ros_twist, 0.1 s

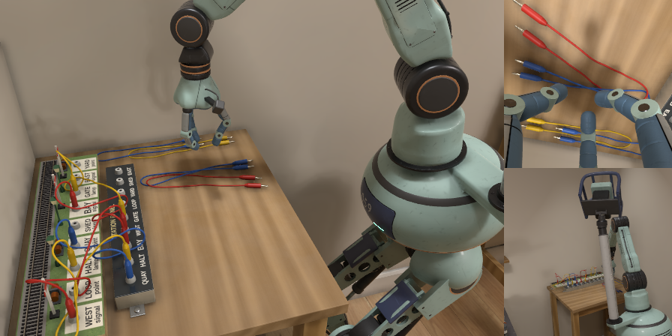R 410 -135 99, 1 0 -100, 97 -23 1, 29, tips 0 -34 147, 15 9 147, -15 9 147. Base. Camera 557 744 612, -24 -80 -55, -96 29 0

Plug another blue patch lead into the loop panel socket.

twist: {linear: {x: -0.184, y: -0.027, z: -0.071}, angular: {x: 0.02, y: 0.05, z: 0.14}}
gripper: {position: 0.029}
thumb: {thumb_x: 0.000, thumb_y: 0.000, thumb_z: 0.000}
index: {index_x: 0.000, index_y: 0.000, index_z: 0.000}
middle: {middle_x: 0.000, middle_y: 0.000, middle_z: 0.000}
cmd_vel: {linear: {x: 0.000, y: 0.000}, angular: {z: 0.00}}
